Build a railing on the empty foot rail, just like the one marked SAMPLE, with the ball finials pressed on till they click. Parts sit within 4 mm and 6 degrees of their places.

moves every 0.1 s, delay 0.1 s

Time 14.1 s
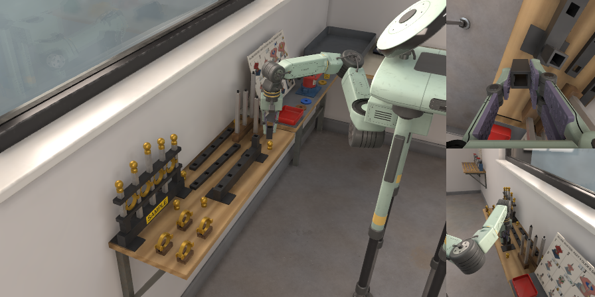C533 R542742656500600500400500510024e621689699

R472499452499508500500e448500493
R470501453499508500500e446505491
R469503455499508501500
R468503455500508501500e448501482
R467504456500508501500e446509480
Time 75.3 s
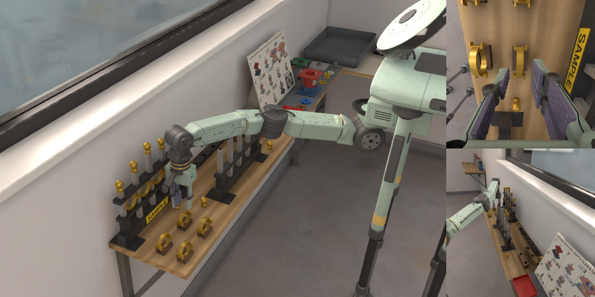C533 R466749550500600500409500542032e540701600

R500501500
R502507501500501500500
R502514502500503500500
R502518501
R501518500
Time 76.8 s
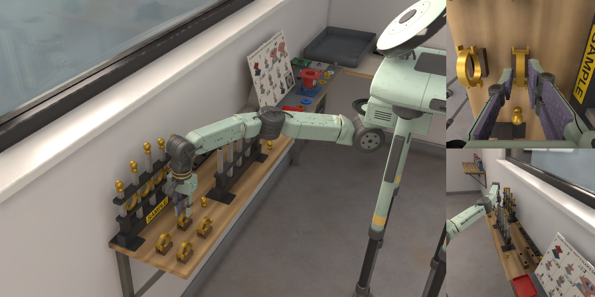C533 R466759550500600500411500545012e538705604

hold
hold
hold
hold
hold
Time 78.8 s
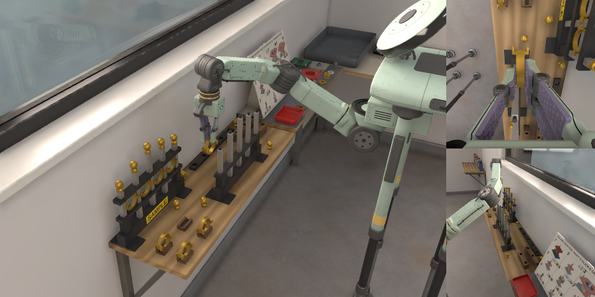C533 R491702584499600500411499545011e554674640

R528496542
R522504533
R514506521
R507505509
R502502503
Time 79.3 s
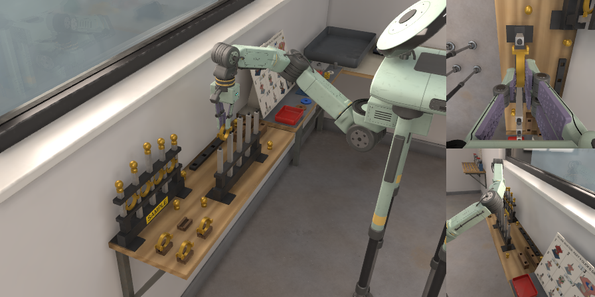C533 R500703599500600500411500545011e562674656

hold
hold
R500505500
R500510499500501500500
R500516499
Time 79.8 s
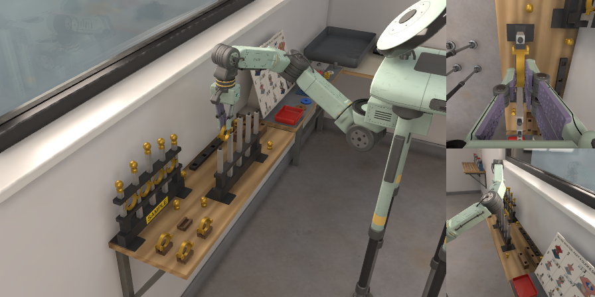C533 R500705599500600500411500546011e562675657

R500521500
R500528500499500500500
R500534500
R500536500
R500536500
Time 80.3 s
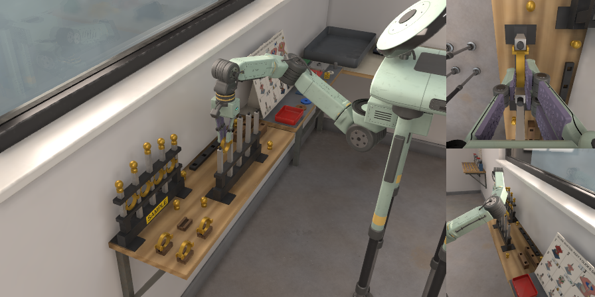C533 R500720599500600500411500546011e561681662

R501531500
R500524500
R500516500
R500510500
R500505500
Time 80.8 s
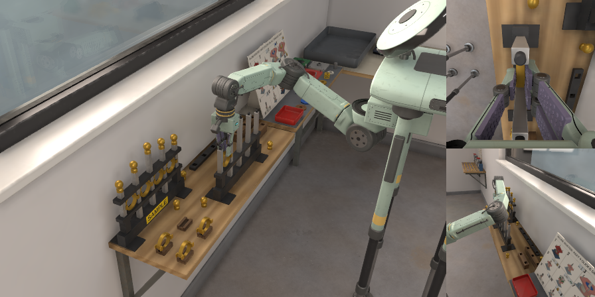C533 R500731598500600500411500546011e560686664

hold
R500501500
hold
R500501500500500500514
hold
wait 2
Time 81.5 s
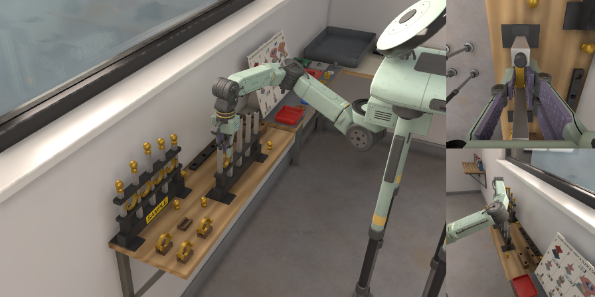C533 R500732598500600500411500546025e560686665

R500497500
R499487501
R498474500
R494463498
R490460494
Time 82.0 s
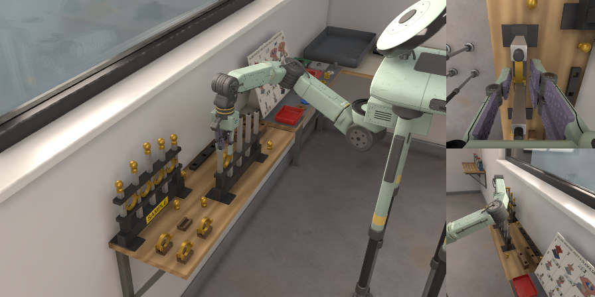C533 R500724599500600500411500546025e560682662

R487467483
R487481471501500500508
R486498459
R485511450
R485522450
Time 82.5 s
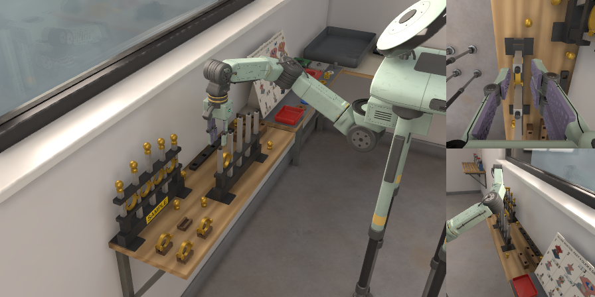C533 R493714585501600500411500546033e552679644

R487529452
R489533453499499501500
R489535454
R490536456
R491539457
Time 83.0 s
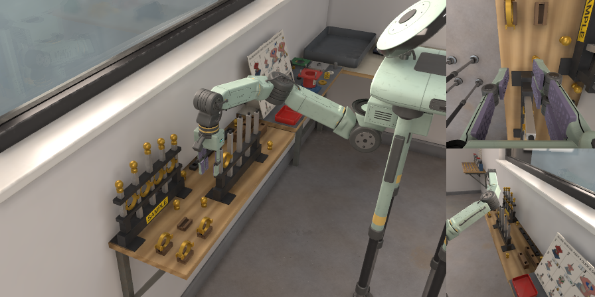C533 R487729560501600500411500545033e544688625

R493540461
R494538467
R495532475
R497522484
R499511493
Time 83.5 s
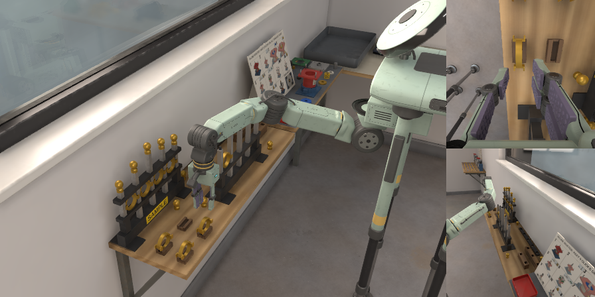C533 R484747542500600500411500545033e540697612

hold
hold
hold
R500507500
R500515500
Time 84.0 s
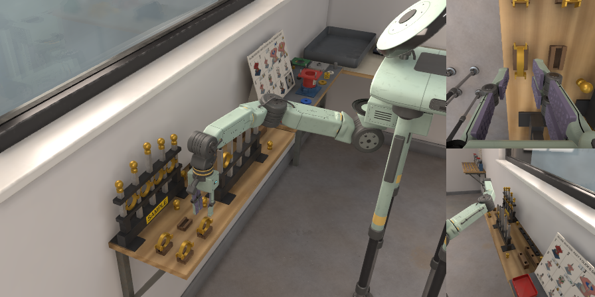C533 R484749541500600500411500545033e540697612

R500520501
R500518501
R500514500
R501510500
hold
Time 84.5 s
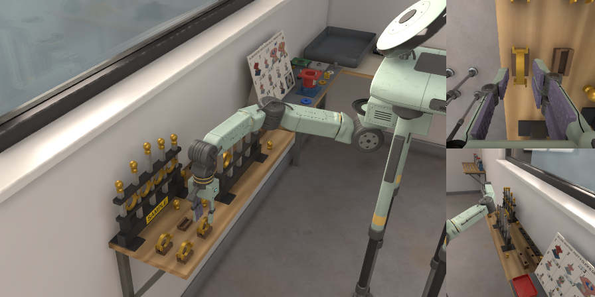C533 R484758542500600500411500545033e539701614

R500501500
hold
R500500499501500500467
R500500500
R500500500500500500500
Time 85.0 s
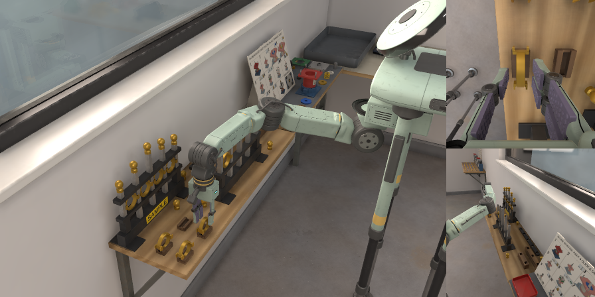C533 R484759541500600500411500545029e539701613

hold
hold
hold
hold
hold
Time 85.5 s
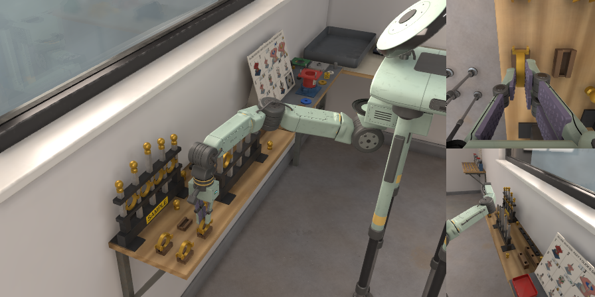C533 R484759542500600500411500545011e539701613

hold
hold
hold
hold
R500490500
R500480501
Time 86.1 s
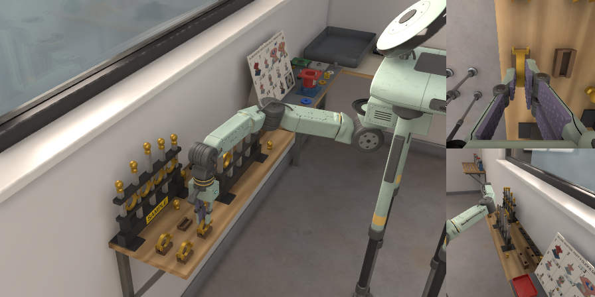C533 R484758542500600500411500545011e539701613

R503470506
R506465512
R511461522
R514460529
R516461535
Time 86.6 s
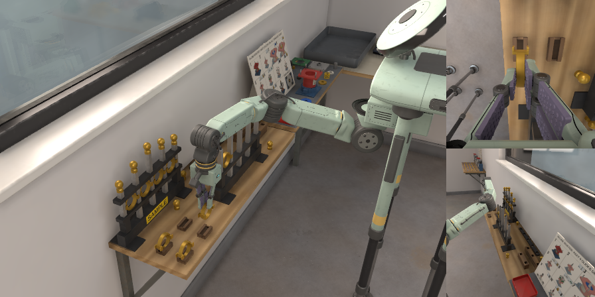C533 R487741548499600500411499545011e542691622

R517463536
R518464537
R518465538
R517466538
R518465539
